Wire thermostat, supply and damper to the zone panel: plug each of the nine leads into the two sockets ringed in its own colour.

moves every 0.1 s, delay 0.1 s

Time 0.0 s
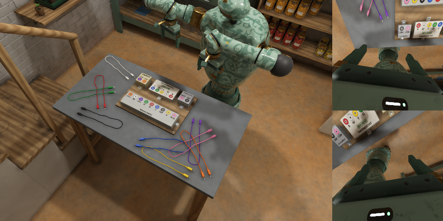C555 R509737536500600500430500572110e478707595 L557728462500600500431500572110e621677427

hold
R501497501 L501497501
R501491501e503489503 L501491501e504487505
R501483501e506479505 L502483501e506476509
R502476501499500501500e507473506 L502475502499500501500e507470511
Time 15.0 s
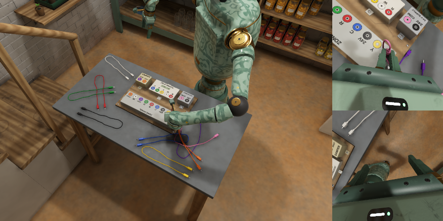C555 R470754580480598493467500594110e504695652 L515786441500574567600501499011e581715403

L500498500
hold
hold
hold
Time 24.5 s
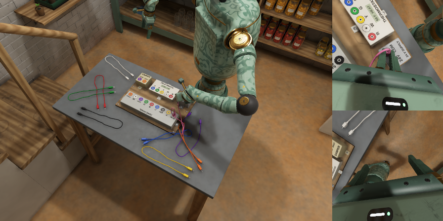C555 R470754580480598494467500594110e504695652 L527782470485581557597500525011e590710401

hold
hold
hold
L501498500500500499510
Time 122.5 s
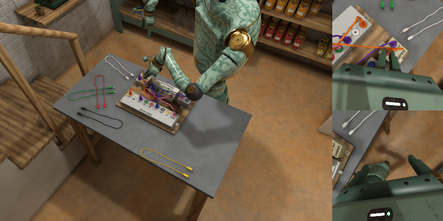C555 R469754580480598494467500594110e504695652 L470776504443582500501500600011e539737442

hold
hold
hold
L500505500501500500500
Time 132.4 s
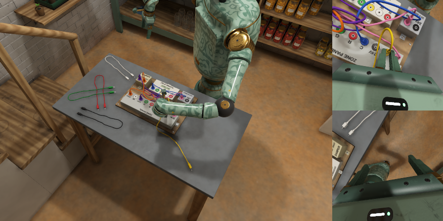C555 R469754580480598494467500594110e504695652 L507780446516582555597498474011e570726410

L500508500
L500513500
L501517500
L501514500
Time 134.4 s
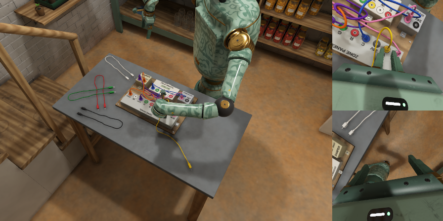C555 R469754580480598494467500594110e504695652 L506774440514585551597498476020e570722408

L508464458474489506500
L514477455470488505500
L517489452468488504500
L519497451468488503503
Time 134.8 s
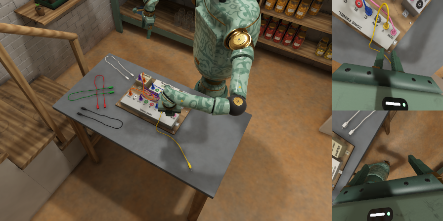C555 R470754580480598494467500594110e504695652 L510764424503598518600499491020e579713403

L522502449467487501500
L524505450467487499500
L524509450467488498500
L523512452467488496500
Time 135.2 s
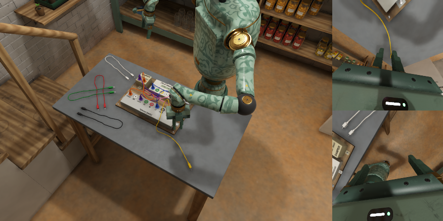C555 R470754580480598494467500594110e504695652 L519765403503596471599500510023e587708401

L522517454467488494500
L520523458468488493500
L516536465470489492500
L513545472474490492500
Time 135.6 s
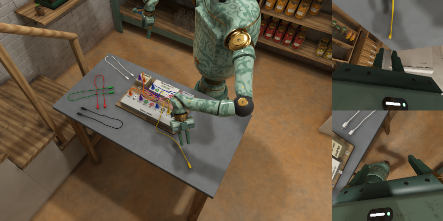C555 R470754580480598494467500594110e504695652 L529775382522568430595500530023e584716403

L508542483485495495500
L504531492494499498500
L503518498
hold
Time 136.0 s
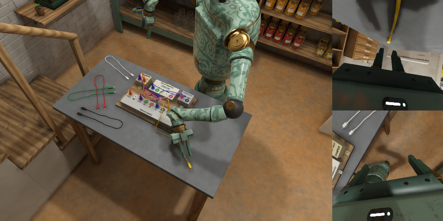C555 R469754580480598494467500594110e504695652 L531789377528557423594500535023e579724407

hold
hold
L503501492
L506504483
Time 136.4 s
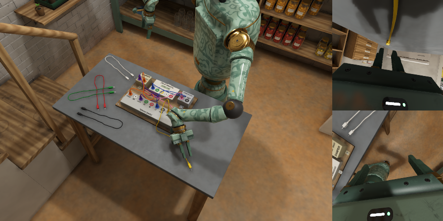C555 R469754580480598494467500594110e504695652 L532789376528557423594500534023e579724406

L507510481
L506516484
L504517489
L502515494
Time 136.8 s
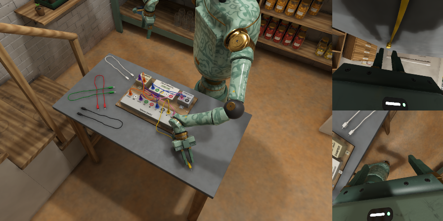C555 R469754580480598494467500594110e504695652 L534795369528557423594500535023e580725407

L501511498
L500506499500500500477
L500503500
hold
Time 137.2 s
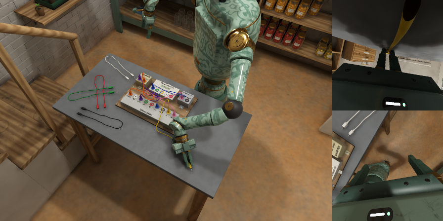C555 R470754580480598493467500594110e504695652 L535798369529556423594500535011e579726408

hold
L500503500501500501500
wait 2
L500489500
L499473501e507483492
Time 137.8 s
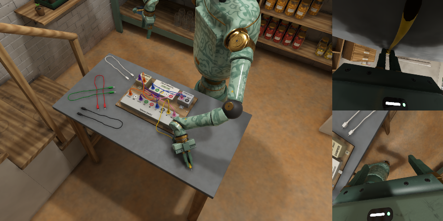C555 R470754580480598493467500594110e504695652 L535798369529556423594500535011e579726408

L499453504503496501500
L498442511507492503500
L493443525513486506500
L489451539518480509500
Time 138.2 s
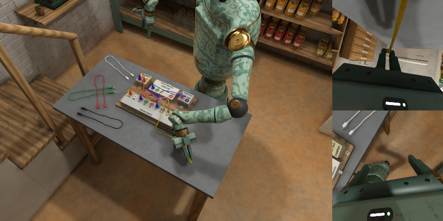C555 R469754580480598494467500594110e504695652 L534778372531564429591501541011e583715403

L484462552521477512500
L481472561521476514500
L480481568519477515500
L479487570517478516500
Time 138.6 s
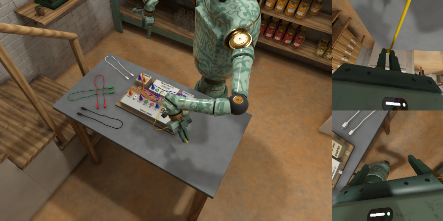C555 R469754580480598494467499594110e504695652 L526763395534586461573501568011e578707402

L479491571516478517500
L479493571514479518500
L479495571512480518500
L479498570511480519500
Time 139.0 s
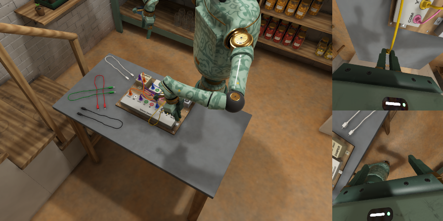C555 R469754580480598494467499594110e504695652 L517760424518598488549502587011e573706403

L479500570510480520500
L479501570508480521500
L479503569507479522500
L479506568505479524500
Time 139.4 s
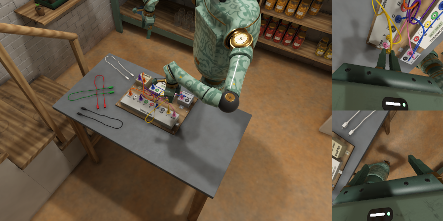C555 R469754580480598494467499594110e504695652 L508760452491600500521502598011e567711406

L481511565503478525500
L482516561501478525500
L485528550500478525500e471545538
L489537538499481522500
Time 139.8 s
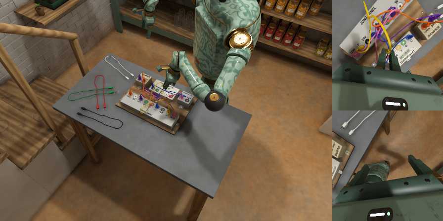C555 R469754580480598494467499594110e504695652 L500764475462593496493502600011e556719414

L496536522499489514500
L500529509
L501517502500499502500
hold
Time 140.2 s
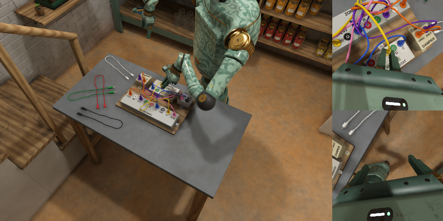C555 R469754580480598494467500594110e503695652 L497779485446583486475500597011e552735425

hold
hold
L500504500
L500509500
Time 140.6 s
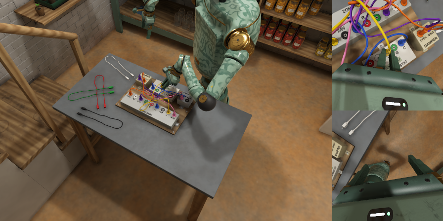C555 R469754580480598494467500594110e504695652 L497780485445582485474500597011e553736425

L501509501
L501506501
L500506500
L500508500
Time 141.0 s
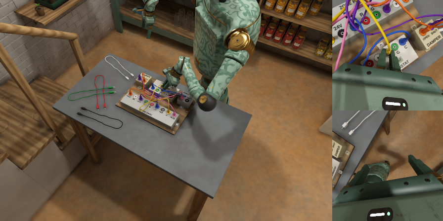C555 R469754580480598494467500594110e504695652 L497783485445582485474500597011e554737426

L501513500
L501519500
L501516500
L500510500501501499500e500499499
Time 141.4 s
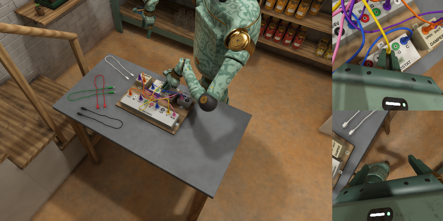C555 R470754580480598493467500594110e504695652 L497787485443581485474500597011e555739426

L501505500e498497498
L500500500e498497499
L500498500
hold
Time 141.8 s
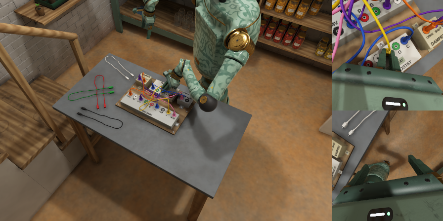C555 R469754580480598494467500594110e504695652 L497787485444582486475499597011e555738426

hold
hold
L501498500500499500510
L501498500500499500509
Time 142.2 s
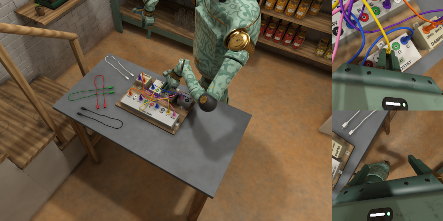C555 R469754580480598494467500594110e504695652 L497787485445582486475499597011e555738426

L501499501500500500500
hold
L501499500
L506491501
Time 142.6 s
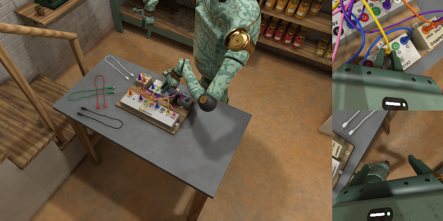C555 R469754580480598494467500594110e504695652 L497786485445582486474499597020e554738426

L512481502
L516470504
L519460505e492493500
L519455505e487489501
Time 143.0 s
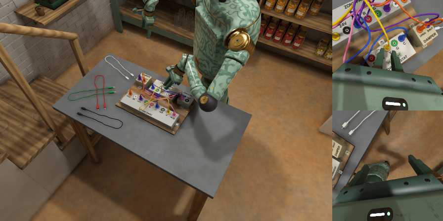C555 R469754580480598494467500594110e504695652 L503777487445582486475499597020e555737425

L517455504e483485503
L512464503
L506476502
L501488501
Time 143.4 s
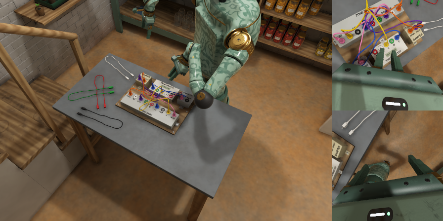C555 R469754580480598494467500594110e504695652 L509760488444582486475499597020e549732425

hold
hold
L501500500
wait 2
B501498499
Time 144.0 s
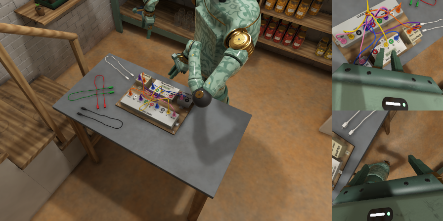C555 R469754580480598494467500594110e504695652 L509759489445582486475499597020e546729426

B504496498
B507493498
B510490497
B513487496
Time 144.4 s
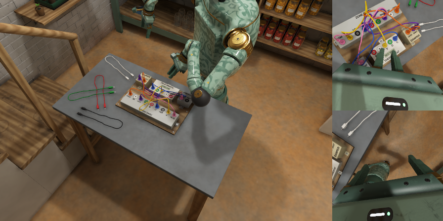C555 R467754582480598494467499594110e501695654 L506758490445582486475499597020e542729428

B516485494
B518482493
B520479493
B523477492
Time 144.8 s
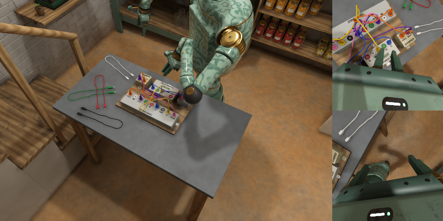C555 R459754588480598494469499595110e494695660 L496759496444582487477499597020e531729433

B525476491
B526474491
B528472491
B529471490
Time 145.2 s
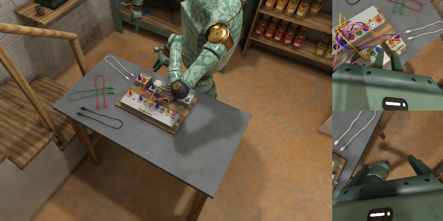C555 R447754598480598495471499596110e483695670 L482759505444582489479499598020e514729441

B530469489
B531469489
B532468489
B532469489
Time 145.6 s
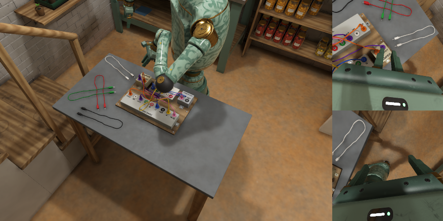C555 R432754611480598495474500597110e470695681 L464758516444582490482499598020e494729452

B531469489
B531469489
B530469489
B530470489
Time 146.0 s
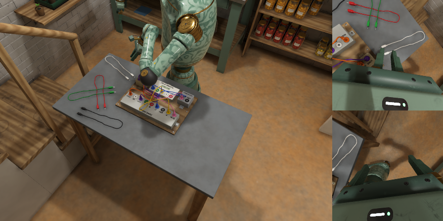C555 R418754624480598496477500597110e458695693 L446759528443582492486499599020e474729463

B528472490
B527473491
B525475491
B523477492
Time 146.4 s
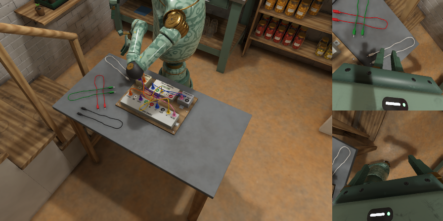C555 R406754635480598496480500598110e450695701 L433759538443582494488499599020e461729471

B521479493
B519481493
B516484494
B514487495
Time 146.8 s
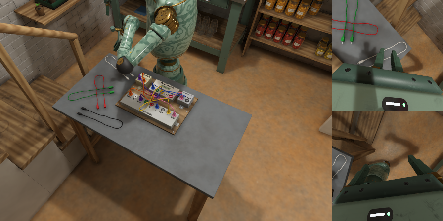C555 R397754644480598497482500598110e442695710 L421759548443582495490499600020e448729480

B511489496
B508492497
B505495499
hold
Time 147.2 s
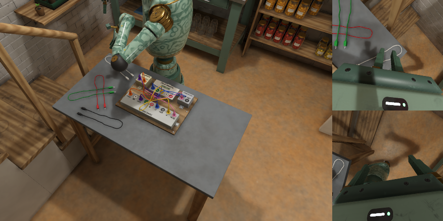C555 R392754650480598497483500599110e438695715 L415759553443582496492499600020e441729484

hold
hold
hold
hold
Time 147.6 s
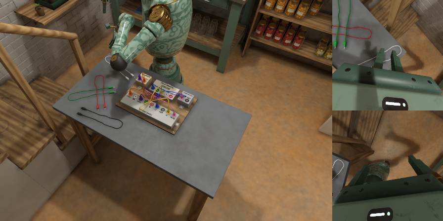C555 R392754650480598497483499599110e438695715 L415759553443582496492499600020e441729485

hold
L500501498501498499500
L499505496503494496500
L496510492507489491500
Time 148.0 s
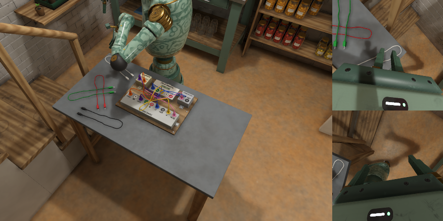C555 R392754650480598497483500599110e438695715 L414759552444583495489498599020e441729484

L494514487511483487500e515507488
L493516482515477483500e520508484
L492518479519471480500e524508481
L489518475523465478500e528507479
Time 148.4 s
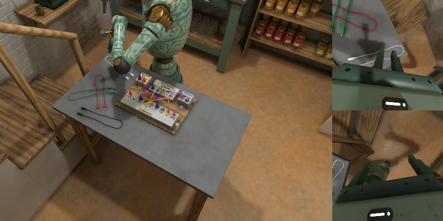C555 R391754650480598497483500599110e438695715 L412765546464593499461486591020e449732478

L486516468527459478500e535507476
L481512460530454480500e540505474
L475506450532449482500e543501474
L470499438532447486500e544497475
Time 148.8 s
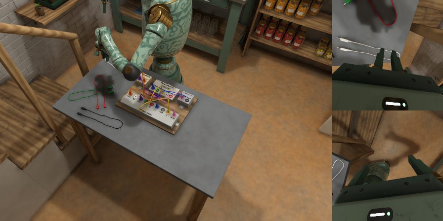C555 R391754650480598497483500599110e438695715 L405772532488596525411478540020e465734467

L466491425531446492500e544493477
L465483413529446497500e542489479
L467474405526449502500e538485481
L473468402522454505500e533483484
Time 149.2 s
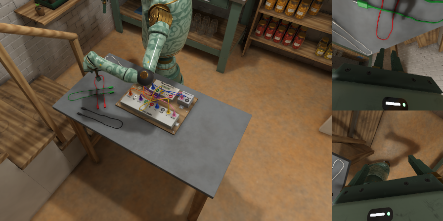C555 R391754650480598497483500599110e438695715 L391767498467580549410489457020e482729459

L480465404517459508500e528482487
L487464413513465509500e523483490
L493467428510472509500
L497474447507480507500
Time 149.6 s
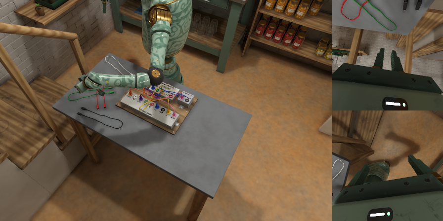C555 R391754650479598497483500599110e438695715 L384754463436565541445497417020e490724455

L499483468504488505500
L500493488501495502500
hold
L500500501
